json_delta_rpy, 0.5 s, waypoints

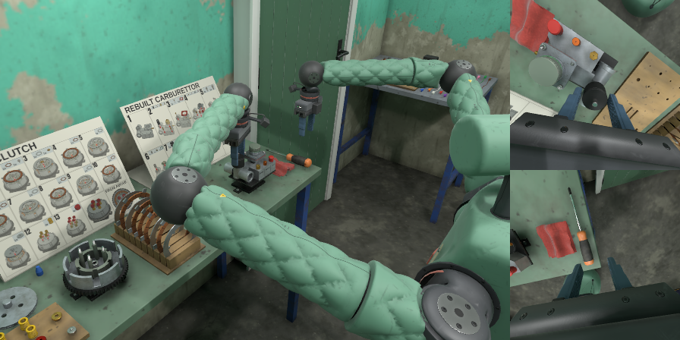R 732 -369 972, 0 0 -100, -2 -100 0, 46. L 807 -73 957, 0 0 -100, -32 95 0, 48. Base. Camera 49 835 1626, 52 -68 -52, -79 -61 2

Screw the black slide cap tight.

{"right": {"position": {"x": -0.2, "y": -0.1, "z": 0.2}}, "left": {"position": {"x": -0.1, "y": 0.3, "z": 0.9}, "rotation": {"roll": 0.1, "pitch": -0.1, "yaw": 50.2}, "grip": 0.07}}
